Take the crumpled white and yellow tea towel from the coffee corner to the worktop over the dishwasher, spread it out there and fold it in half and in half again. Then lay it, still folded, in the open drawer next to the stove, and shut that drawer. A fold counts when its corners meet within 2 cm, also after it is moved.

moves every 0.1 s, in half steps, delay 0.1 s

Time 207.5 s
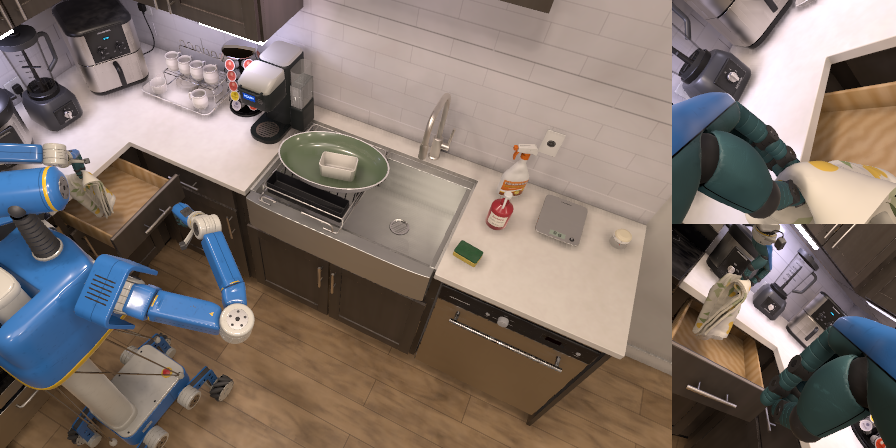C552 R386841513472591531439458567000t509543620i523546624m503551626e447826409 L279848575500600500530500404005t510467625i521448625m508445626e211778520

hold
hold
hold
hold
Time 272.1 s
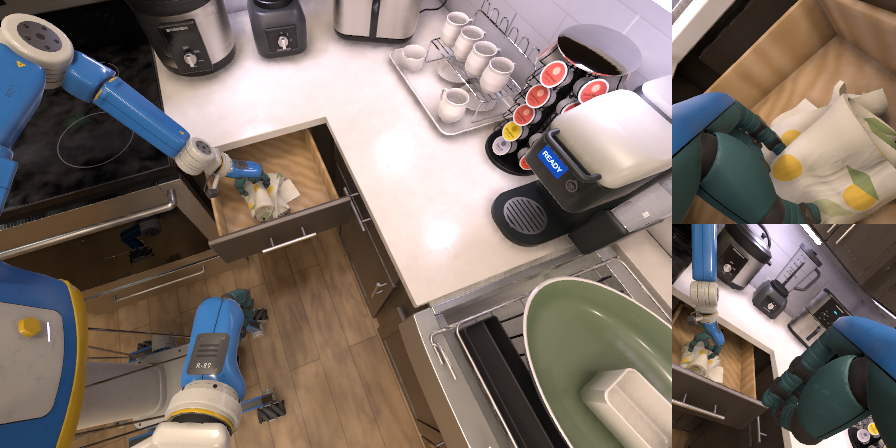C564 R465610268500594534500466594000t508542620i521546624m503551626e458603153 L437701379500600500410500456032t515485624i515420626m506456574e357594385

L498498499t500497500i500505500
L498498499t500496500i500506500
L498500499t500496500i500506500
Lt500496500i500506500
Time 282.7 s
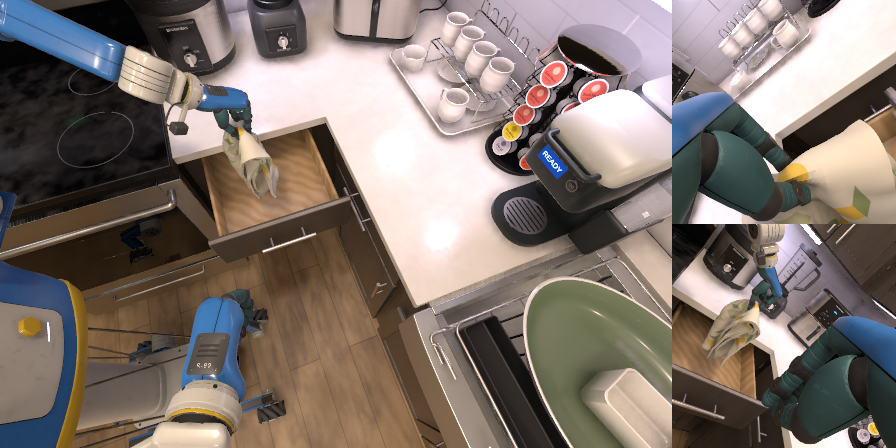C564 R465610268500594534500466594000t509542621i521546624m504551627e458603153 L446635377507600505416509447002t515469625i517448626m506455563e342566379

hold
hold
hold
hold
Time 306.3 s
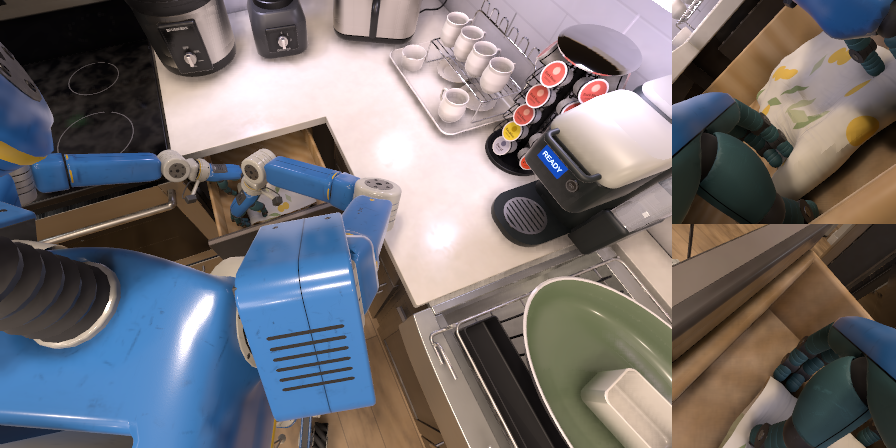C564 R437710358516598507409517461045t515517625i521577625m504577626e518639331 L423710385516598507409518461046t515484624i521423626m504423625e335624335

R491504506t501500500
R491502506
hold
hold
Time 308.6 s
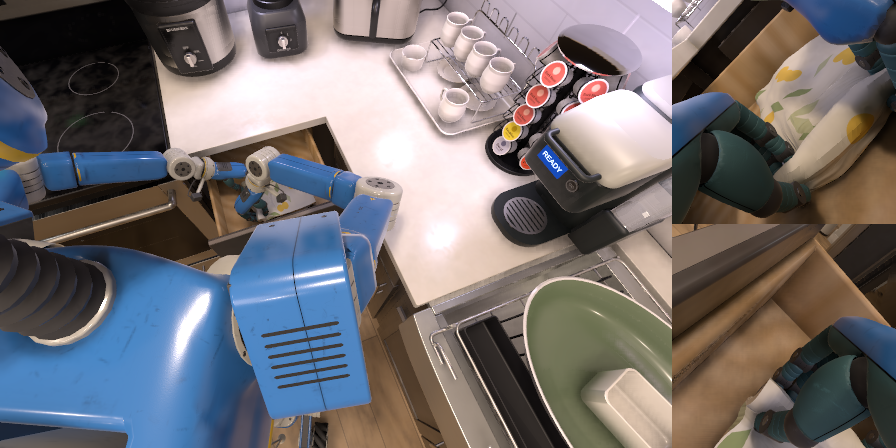C564 R439711361516598507409517461014t516527625i522556626m503555627e520639330 L426710387517598507410518461012t515469626i521442627m505442626e338625337

Rt500507498i499495498m501496498 Lm500506500
Rt501524493i498486494m500492495 Lt501485496i499509497m500504498
Rt503538486i498478489m501487492 L500508500t503470489i498518493m500507495
Rt504543481i497474486m501485492 Lt505458481i498526488m500511493
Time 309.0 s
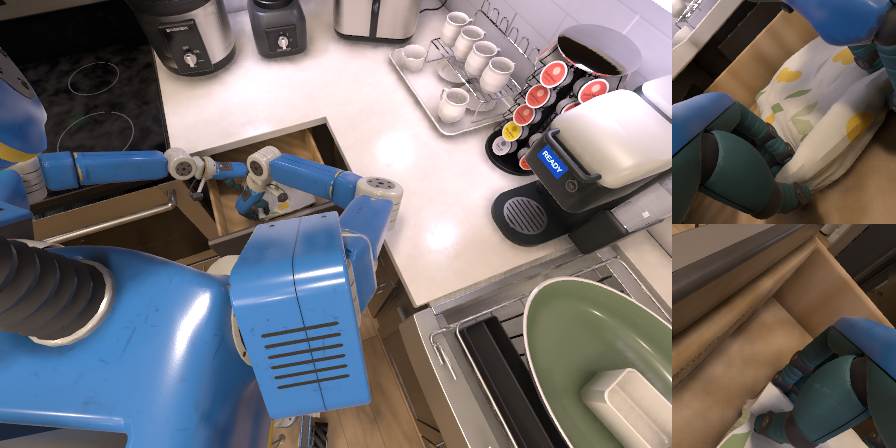C564 R440711361516598507409518461010t516527625i521552626m504552626e520639330 L427710388517598507410518461009t515469625i521444626m505445626e338625337

Lt506459479i498526487m500512493
hold
Rt504541481i497474486m500485492
hold
Rt504542481i497473486m501484491
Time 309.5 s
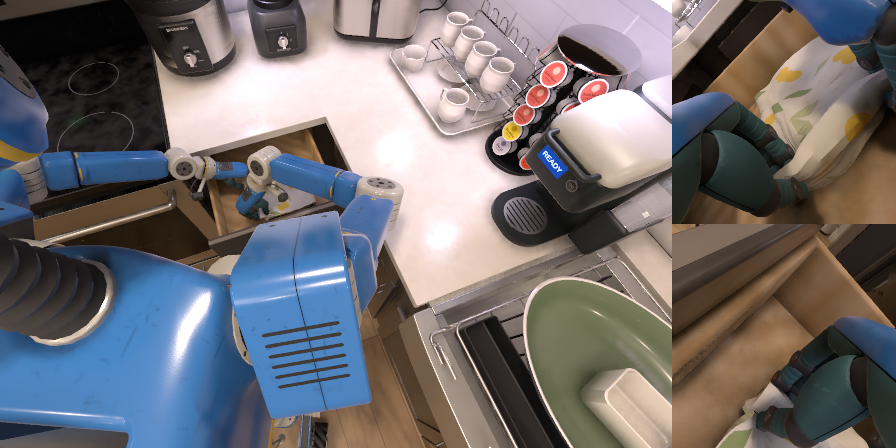C564 R440711361516598507409518461008t516529625i521552626m505552626e520639330 L427711388516598507410518461005t514465625i521445626m503445625e338625337

R503500499i497473486 L500502500t506460479m501512494
R506488499498500503500 L504490500
R509474501t505542480i497472485m501483491 L510476504500502504500i498526486
R512462503499500506500t505542480 L514460504499502506500
R512452503499502506500 L517450503499502506500
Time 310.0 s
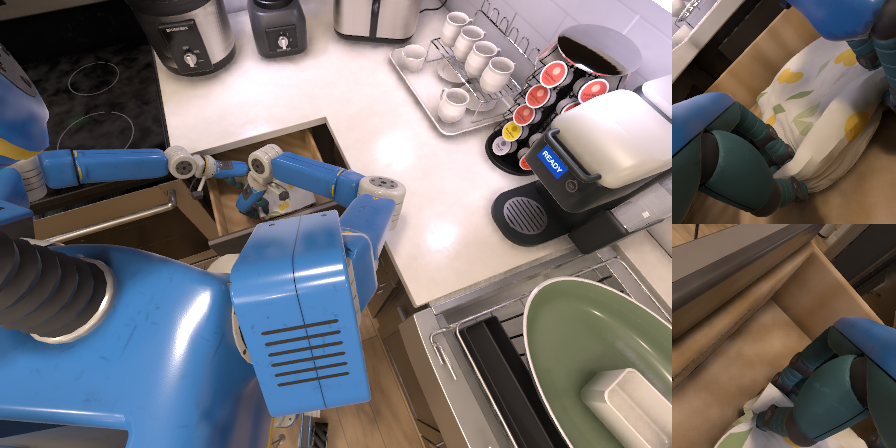C564 R441709362515599506409516461007t516530625i521552626m504552626e522638330 L427709388515599507409517461005t514465625i521445626m503445625e338624338

R512450500499502506500 L519448503499502506500
R512452500497502505500t504543480 L517450503497502505500i498526487
R509458501 L514456504497500505500
R508468503498500503500e511482505 L511466502498500503500
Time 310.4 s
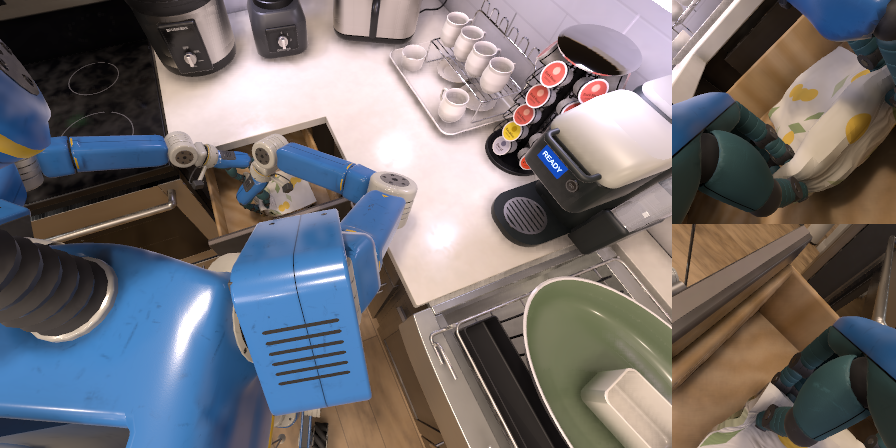C564 R443700362511599505408512462007t516530625i521552626m505552627e526635330 L431699389511599505408512462005t514465625i521445625m503445624e339619341

R503482499i496471485m500482490 L507480500m502512494
R501492498
hold
hold
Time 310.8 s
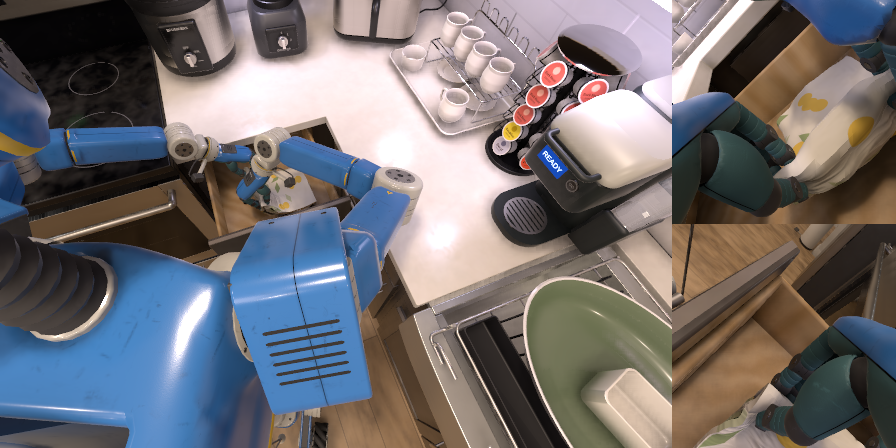C564 R443696363510599504408510462007t516529625i522551626m505551627e528632331 L432695390510599504408511462005t514466625i521446626m503445624e339617342

Rt505544479
hold
R502498497
R504496493
R504496493
R503496495
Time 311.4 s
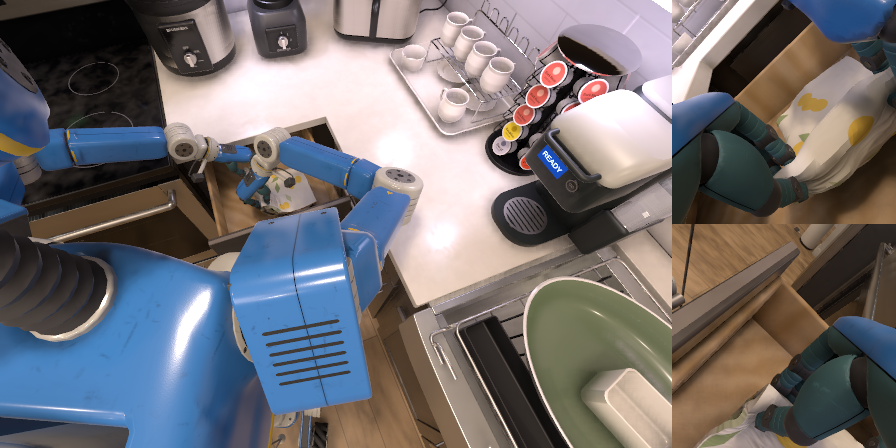C564 R444696362510599504408510462007t516529625i522551626m505551627e528632330 L432695390510599504408511462005t515466625i521446626m503445624e339617342

hold
hold
R508476498 L508478503500502504500
R514454500499502502500 L516454505497502508500
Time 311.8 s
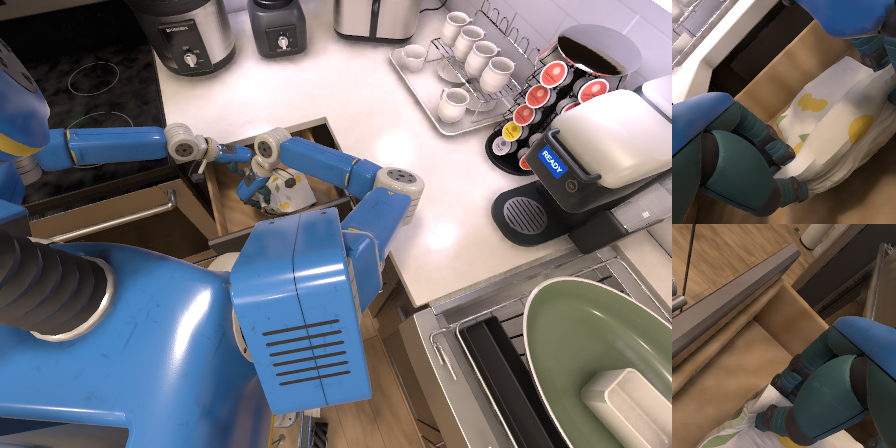C564 R444695362510599504408510462007t516529625i522551626m505551627e529632330 L432695390510599504408511462005t515466625i521446626m503445624e339617342

R519432503 L525430509497502512500e521454530
R524424503499504502500m501482490 L531422507496502514500e526448533
R527418503501504503500 L531416510495504516500m502512494e531444534
R525420502 L530416509493502515500
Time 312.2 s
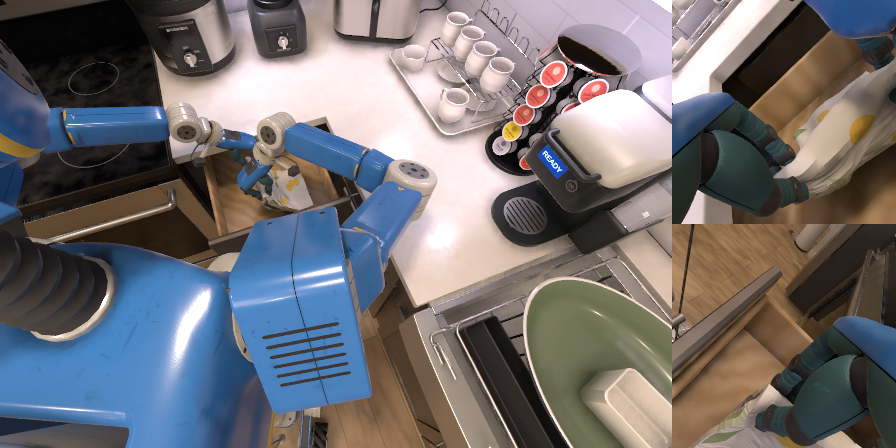C564 R448682363509600503407509464007t516529625i522551626m504551627e533627331 L436683391502600501407503464005t515466625i521446626m503445624e342609347

R522418502499502502500i496471484 L528414508495502516500
R519416503498502499500t505545479 L526414507495502516500
R519416503500502496500 L524414508495502516500
R518416502501502494500 L522412509493502515500
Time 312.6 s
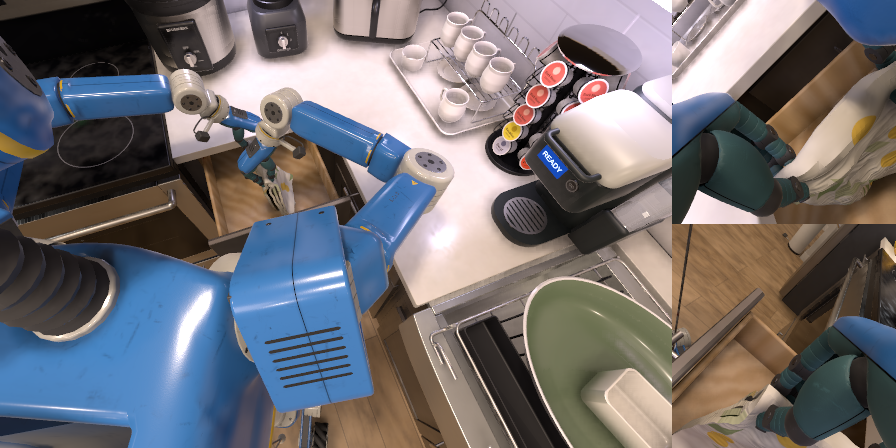C564 R452666364508600503407509465007t515529625i521551626m503551627e538620331 L441666393492600497407492465005t515466625i521446625m505446624e349599352

R516418501503500492500 L519414507494500517500
R516418501504500490500e505446515 L517416506494500517500e545444519
R513428499503500492500 L516426505495500516500
R511442497501500494500 L512440503495500511500
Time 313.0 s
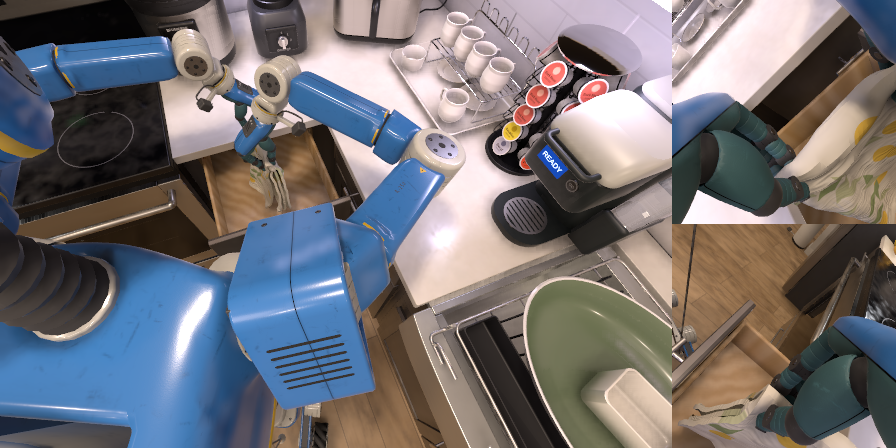C564 R456650365514599506407515466007t515529625i521551626m503551627e540611334 L445650394481598493408480466005t516466625i521446625m505446624e356589356

R505468496500500496500 L506464501
hold
R499498497 L497494501501500503500
hold
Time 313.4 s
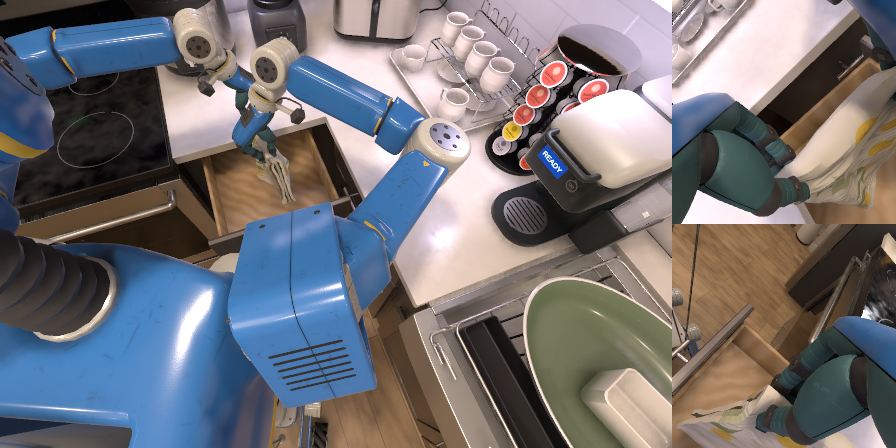C564 R457644365516598506408517466007t515529625i521551626m503551627e540605335 L447644395478597491409476466005t516466625i521447625m505446624e360585357

hold
hold
hold
hold
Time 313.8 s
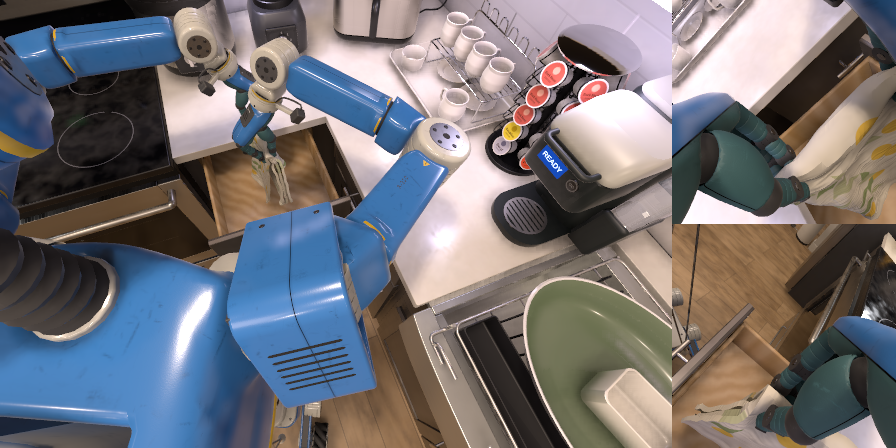C564 R457644365516598506408517466007t515529625i521551626m503551627e540605335 L447644395477597492409476466005t516466625i521447625m505446624e361584357

L497498501
hold
hold
hold
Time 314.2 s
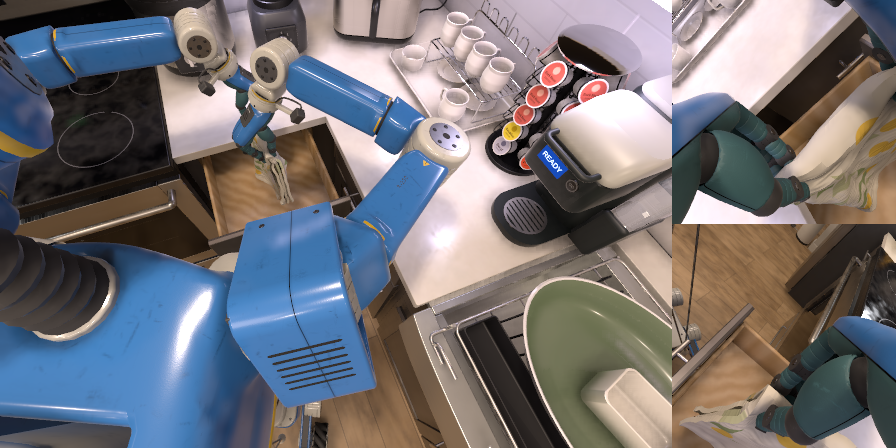C564 R457644366516598506408517466007t515529625i521551626m503551627e540605335 L447644395477597492409476466005t516466625i521447625m505446624e361584357

hold
hold
hold
hold
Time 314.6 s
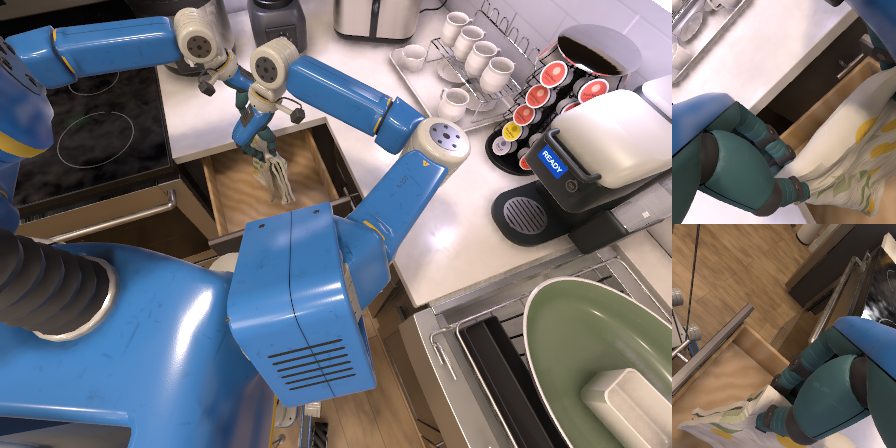C564 R457644366516598506408517466007t515529625i521551626m503551627e540605335 L447644395477597492409476466005t516466625i521447625m505446624e361584357

hold
hold
hold
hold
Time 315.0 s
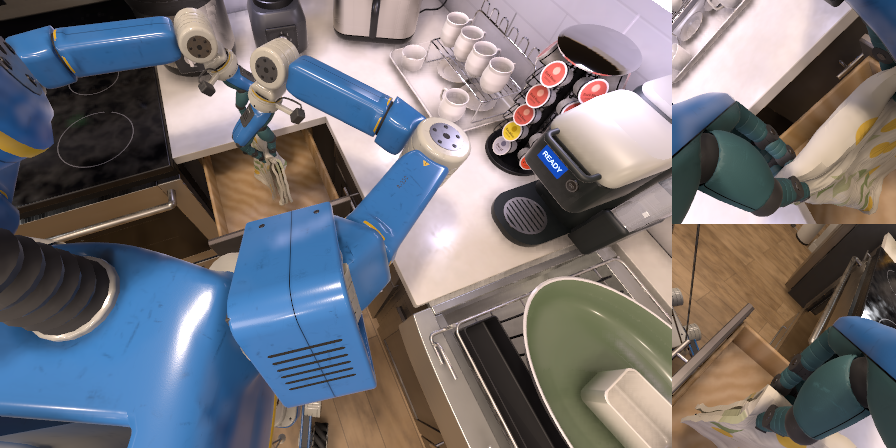C564 R457644366516598506408517466007t515529625i521551626m503551627e540605335 L447644395477597492409476466005t516466625i521447625m505446624e361584357

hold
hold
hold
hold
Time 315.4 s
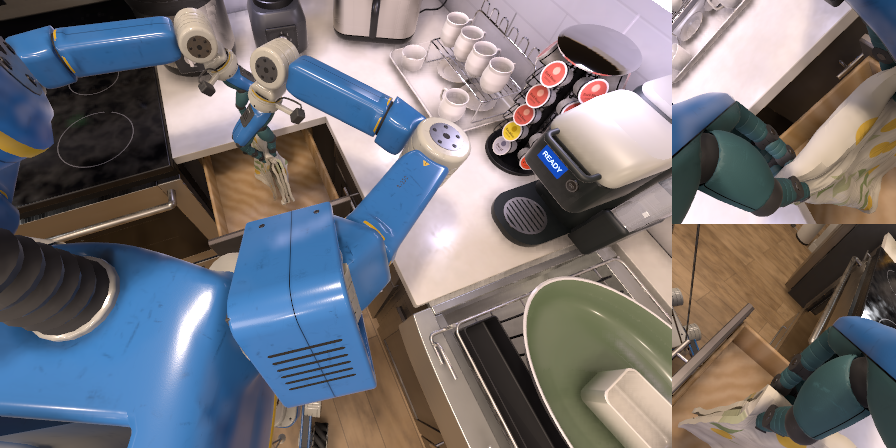C564 R457644366516598506408517466007t515529625i521551626m503551627e540605335 L447644395477597492409476466005t516466625i521447625m505446624e361584357

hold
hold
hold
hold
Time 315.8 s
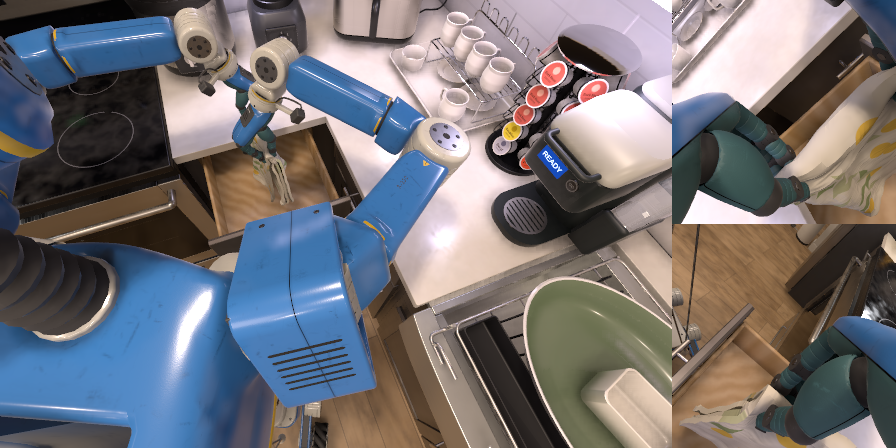C564 R457644366516598506408517466007t515529625i521551626m503551627e540605335 L447644395477597492409476466005t516466625i521447625m505446624e361584357

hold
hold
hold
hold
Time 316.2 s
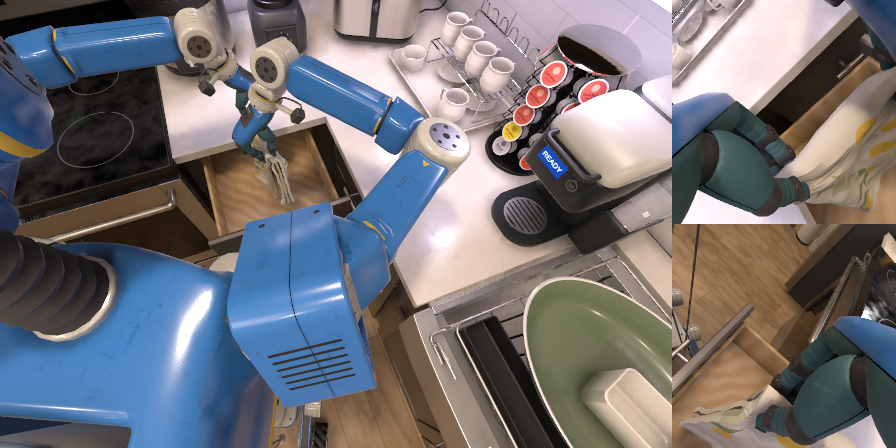C564 R457644366516598506408517466007t515529625i521551626m503551627e540605335 L447644395477597492409476466005t516466625i521447625m505446624e361584357

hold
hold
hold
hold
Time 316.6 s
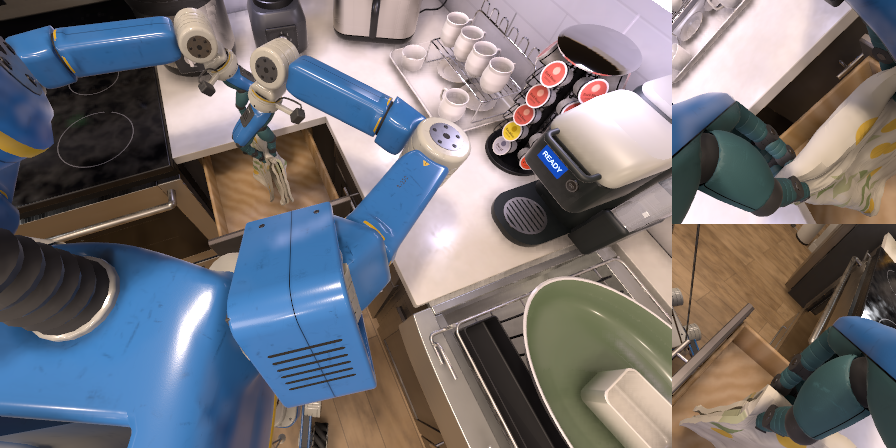C564 R457644366516598506408517466007t515529625i521551626m503551627e540605335 L447644395477597492409476466005t516466625i521447625m505446624e361584357

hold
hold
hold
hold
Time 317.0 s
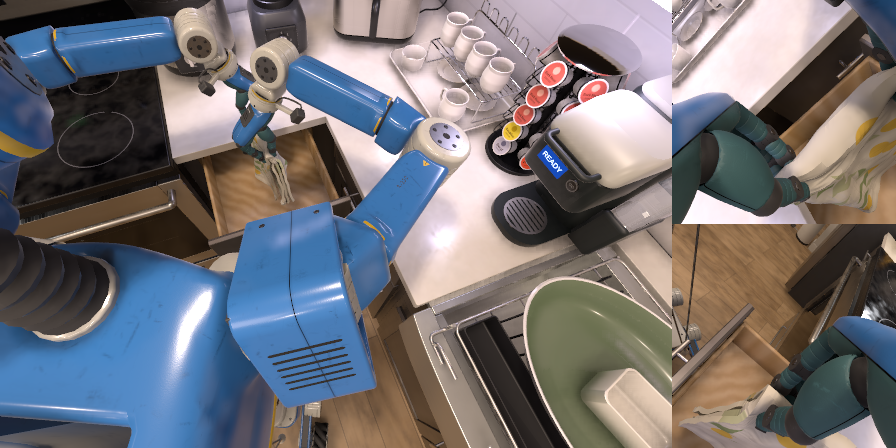C564 R457644366516598506408517466007t515529625i521551626m503551627e540605335 L447644395477597492409476466005t516466625i521447625m505446624e361584357

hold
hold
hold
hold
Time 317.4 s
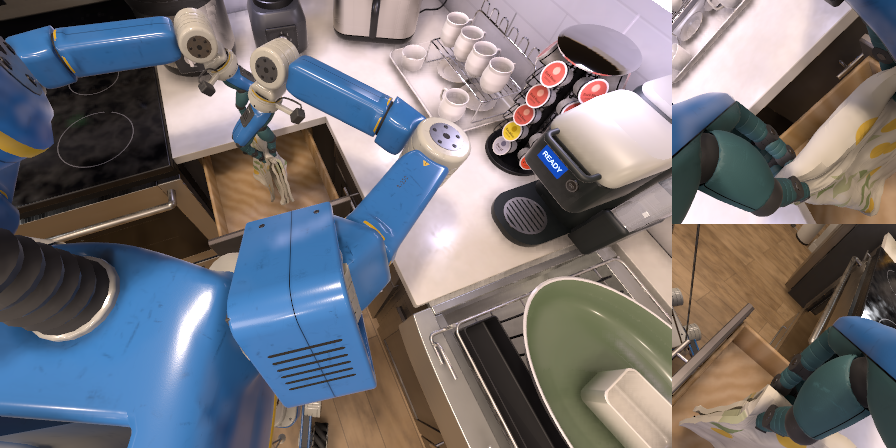C564 R457644366516598506408517466007t515529625i521551626m503551627e540605335 L447644395477597492409476466005t516466625i521447625m505446624e361584357

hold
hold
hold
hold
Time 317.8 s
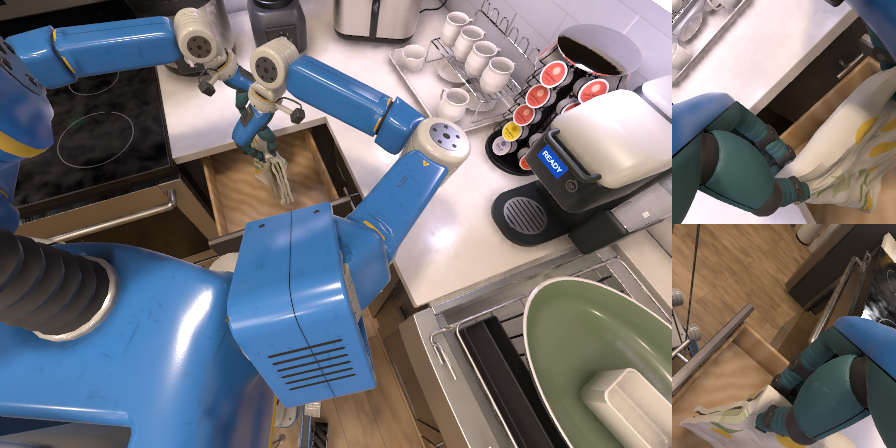C564 R457644366516598506408517466007t515529625i521551626m503551627e540605335 L447644395477597492409476466005t516466625i521447625m505446624e361584357

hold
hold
R504502498501500498500 L502500501502500497500
R511506502 L508506505503500492500
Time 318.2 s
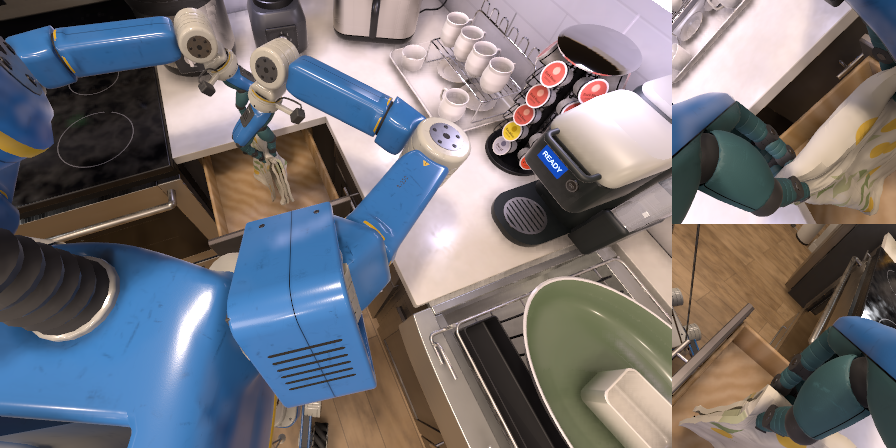C564 R457644366516598506408517466007t515529625i521551626m503551627e540605335 L447644395477597492409476466005t516466625i521447625m505446624e361584357

R525514506499500497500 L520512510505500489500
R538518512 L531516515507500485500
R550522517 L545520519508500484500
R560526521 L556522523506500483500
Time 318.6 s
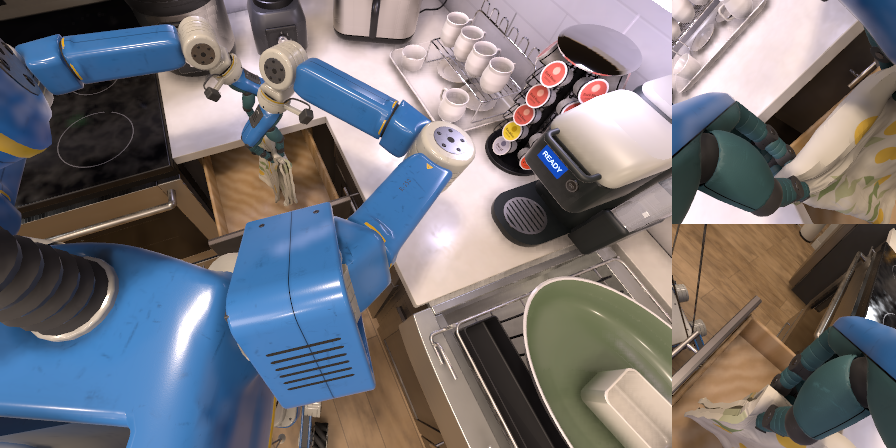C564 R462647368518598506408519466007t515529625i521551626m503551627e542606333 L452647397486599495407485466005t516466625i521446625m505446624e361587357

R568530524 L562526525506500483500
R571532523 L565528524508500484500
R566536523 L561534524508500484500e545536504
R557540519 L551538520509500482500e538540503
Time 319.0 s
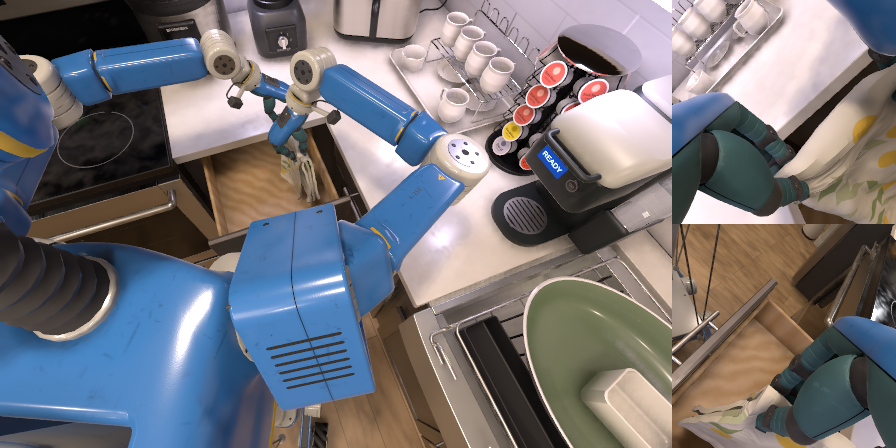C564 R476653373517598506408518466007t515529625i521551626m503551627e548608328 L465653402497600499406497465005t516465625i521446626m505445624e369595359

R539546513 L534542514507500481500e518542497
R520548506501500498500 L515546507506500483500
R493548496 L489544498506500487500
R468546487 L467544489
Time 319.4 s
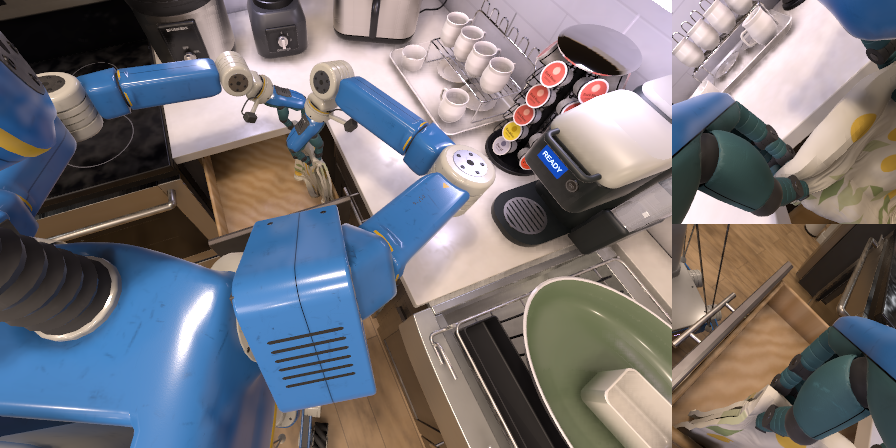C564 R483662376517598506408518466007t515529625i521551626m503550627e550610325 L472663405508600503406509466004t516465625i521446626m505445625e373602358

R447548479 L446546480503500495500
R436554474 L432550476
R428560471e467536515 L424556474502500497500
R425564469e464536515 L423562473
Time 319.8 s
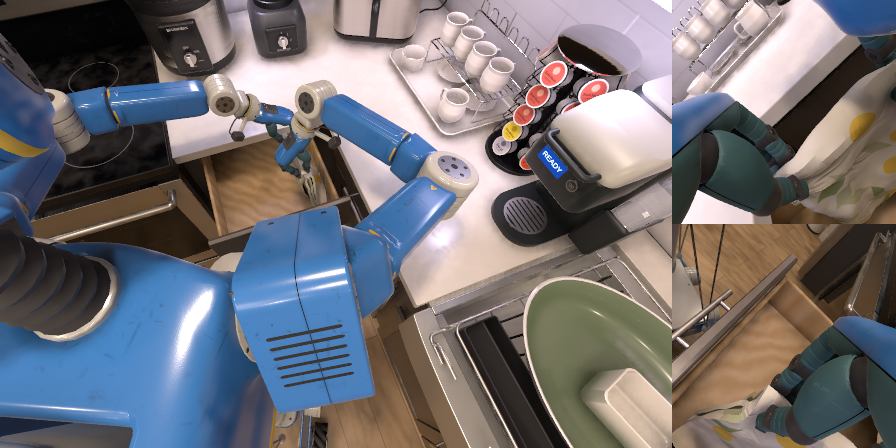C564 R473672372518598506408519466007t515529625i521551626m503550627e546616326 L462672401511599504407512466004t516465625i521446626m505445625e364608355

R425566469 L425566472500500496500
R428570469 L425568472
R431572471 L427568473502500497500e449528468
R433572472 L432568474
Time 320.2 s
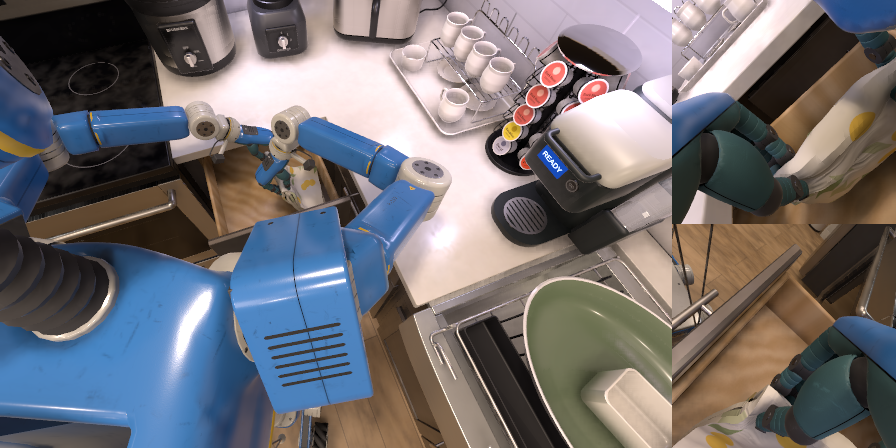C564 R458686367518598506408519466007t515529625i521551626m503550627e538624329 L447686396513599505407514466004t516465625i521445626m505445625e351615349

R435570471 L435568476501498498500
R439566473 L439564476500498496500
R442558476 L443556478
R448550477 L444546479502500497500
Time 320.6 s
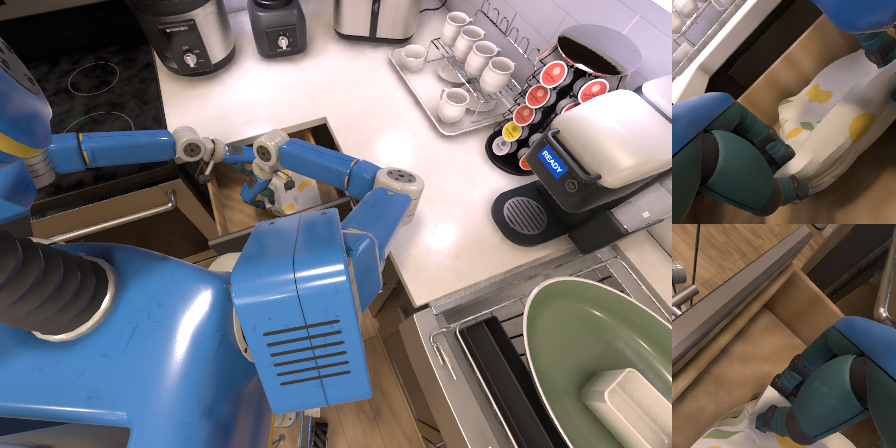C564 R446699362518598506408519466007t515529625i521551626m503550627e529632330 L435700391515599505408516465004t516465624i521445626m505445625e343620343

R453540477502500501500 L452534482
R461530480 L458526483
R469520485 L470516488501500498500
R479514489 L478510491502500497500
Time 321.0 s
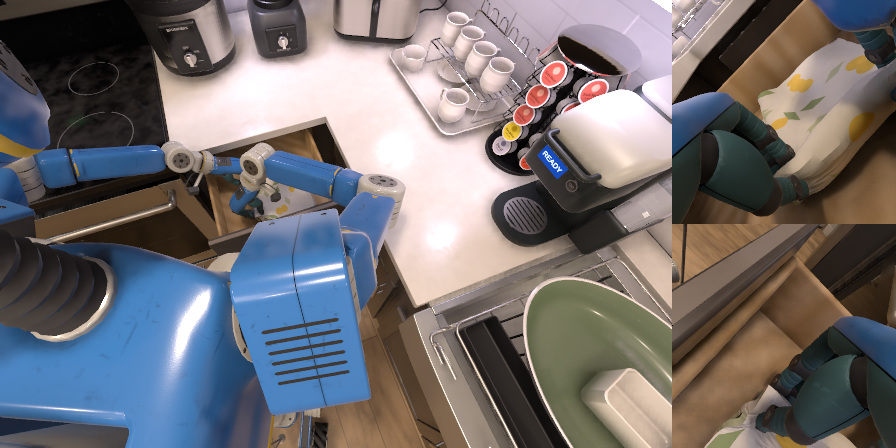C564 R437706359518598506408519466007t515529625i521551626m503550627e521638331 L426707388517598506408518466004t516465624i521445626m505445625e337625337

R488508490 L486504496
hold
hold
R498500496
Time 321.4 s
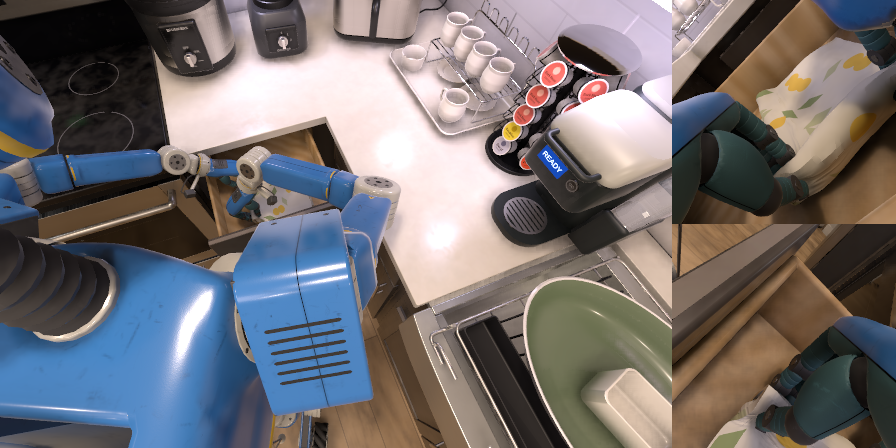C564 R435708358518598507408519466007t515529625i521551626m503550627e519639331 L424708387518598507408519466004t516464624i521445626m505445625e335626334

hold
Rt504541481i497475487m502486491 Lt504465483i498523489m500511495
Rt502523492i499496498m501501497 Lt501483493i499508495m499500498
Rt500501498i500513500m501515498 Lt500505499i500490499m499488500
Rt500493499i500519500m500518498 Lt499513500i500484500m499485500
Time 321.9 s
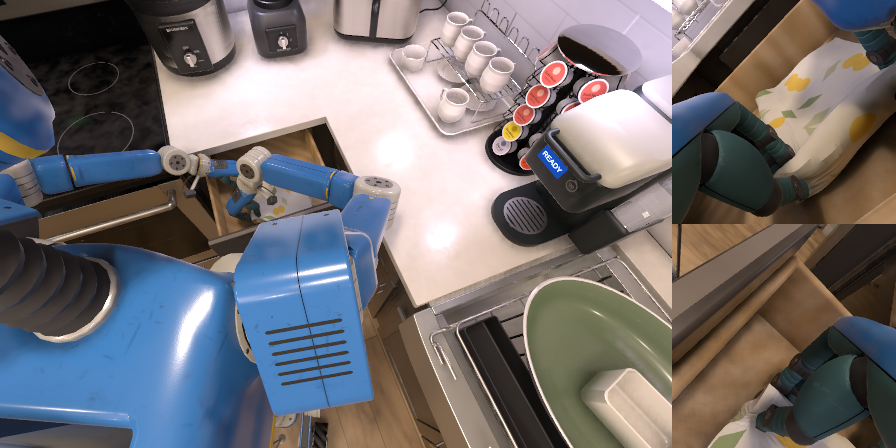C564 R435708358518598507408519466009t515530625i521554627m504554627e519639331 L424708387518598507408519466006t516464624i521444626m504442625e335626334

Rt500490499i500521499m500516498 Lt499516500i500484499m500486500
Rt500490500i500515498m500513499 Lt499514500i500488499
Rt500496500i500505499m500505500 Lt500505500i500496500m500498500
Rt500500501i500498500m500500501 L495500497t501500500i500501500
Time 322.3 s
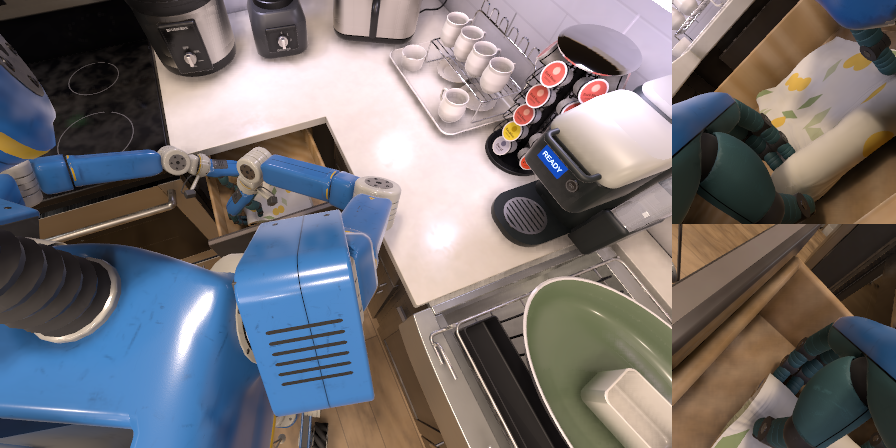C564 R435708358518598507408519466038t515521624i521575625m504573625e519639331 L424708387518598507408519466038t515480624i521427624m504427625e335627334

Rt500502500 L495500497499500502500t501496500i500499500m500499500
Ri500497500 L495500497498500503500t501490499i500502500m500501500
Rt500501500m500499500 L496498500497500505500t501484497i500505499m500503499
L500498500499500506500t501483496i500509499m500505499
